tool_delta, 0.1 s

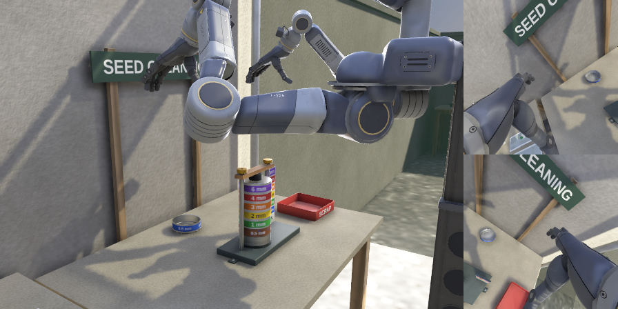R 129 59 1415, 0 100 0, -83 0 56, 96, tips 15 -36 106, 21 130 107, 4 130 108, -13 130 105, -30 122 87. L -129 63 987, 0 100 0, 82 0 -57, 96, tips 15 36 107, 21 -130 107, 4 -130 108, -13 -131 105, -31 -124 85. Base. Camera 561, 0 21 98, 100 0 0

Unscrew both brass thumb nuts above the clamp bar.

R512493513500500501500t500512510i500487511m500488510r500488511l502488511 L514504512500500513500t500488509i500513510m500513510r500512510l502512512
